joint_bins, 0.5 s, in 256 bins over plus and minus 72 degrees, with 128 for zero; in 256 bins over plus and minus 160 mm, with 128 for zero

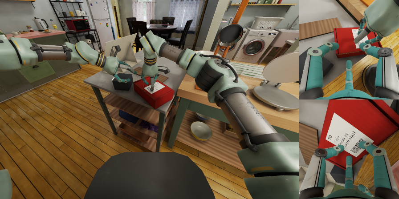R joints 98 4 -81 60 -138 118 65, 631 -5 942, 20 -2 -98, -63 76 -14, 39, tips 0 -23 147, 33 18 151, -20 11 147. L joints 120 36 -130 82 -23 41 -128, 640 111 1005, 32 -75 -58, -59 -64 50, 60, tips 0 38 146, 33 -19 147, -33 -19 147. Torso joints 242. Base. Head 0 42. Camera 110 1 1284, 74 0 -67, 0 -100 0

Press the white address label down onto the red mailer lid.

125 128 128 130 127 126 132 54 128 128 128 125 126 127 128 128 128 128 128 128 128 128 128 128 108 128 128 128 128 128 128 128 128 128 128 128 128 128 128 128
